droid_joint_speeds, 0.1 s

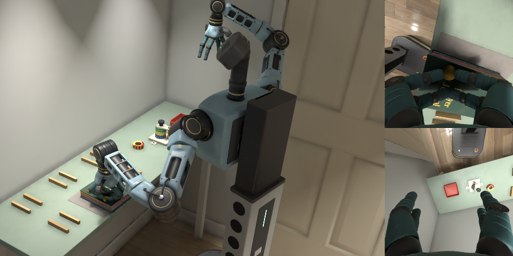R joints 149 49 -114 89 127 -114 -50, 406 -269 415, 0 0 -100, 0 100 0, 112, tips 19 -66 131, 19 66 131, -19 66 131, -19 -66 131. L joints -48 44 48 132 -114 100 37, 259 428 29, 4 -7 -100, 85 53 0, 12, tips 19 15 107, 19 -14 107, -19 -4 108, -19 5 107. Torso joints 644. Base. Camera -856 1266 1104, 58 -66 -48, -72 -69 8

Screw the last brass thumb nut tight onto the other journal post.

[0.00, 0.00, 0.00, 0.00, 0.00, 0.00, 0.00, 0.00, 0.000, 0.000, 0.000, 0.000, 0.000, 0.000, 0.000, 0.000, 0.000, 0.000, 0.000, 0.000, -0.08, 0.10, 0.02, -0.02, 0.10, 0.00, -0.56, 1.00, 0.000, 0.000, 0.000, 0.000, 0.000, 0.000, 0.000, 0.000, 0.000, 0.000, 0.000, 0.000, 0.000, 0.000, 0.000, 0.00]
